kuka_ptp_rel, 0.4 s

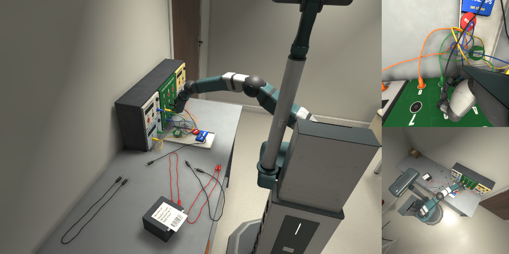R joints -71 56 56 32 -149, 345 744 120, 57 74 -35, -45 -7 -89, 0, tips 19 36 105, 21 53 108, 6 45 63. Torso joints 620. Base. Camera -834 278 857, 78 23 -58, 29 -96 0

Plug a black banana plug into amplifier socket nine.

PTP_REL {A1 0.45, A2 -2.36, A3 4.21, A4 -1.79, A5 -0.18}
GRIP(12.6)
SET_thumb({thumb_x -1.1, thumb_y -14.8, thumb_z 5.3})
SET_index({index_x -2.6, index_y 19.1, index_z 4.2})
SET_middle({middle_x 0.0, middle_y -0.6, middle_z 8.1})
SET_base({forward 0.0, left 0.0, turn_left 0.13})
